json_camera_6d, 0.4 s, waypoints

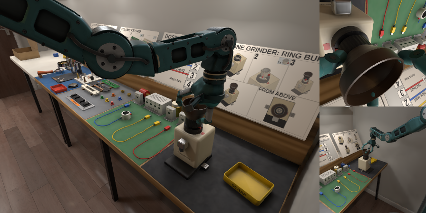R 119 3 629, -18 43 88, -26 -89 38, 81, tips 0 -49 152, 41 24 152, -42 24 152. Base. Camera 1355, -1 -87 -49
{"arm": {"position": [0.119, 0.003, 0.629], "rotation": [-0.949, 0.157, -0.273, -0.256, -0.890, 0.378], "gripper": 0.081, "thumb": [0.000, -0.049, 0.152], "index": [0.041, 0.024, 0.152], "middle": [-0.042, 0.024, 0.152]}, "base": [0.000, 0.000, 0.000]}

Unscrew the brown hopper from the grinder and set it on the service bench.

{"arm": {"position": [0.120, -0.001, 0.626], "rotation": [-0.863, 0.258, -0.435, -0.414, -0.854, 0.316], "gripper": 0.066, "thumb": [0.000, -0.028, 0.147], "index": [0.016, 0.009, 0.145], "middle": [-0.015, 0.008, 0.144]}, "base": [0.000, 0.000, 0.000]}
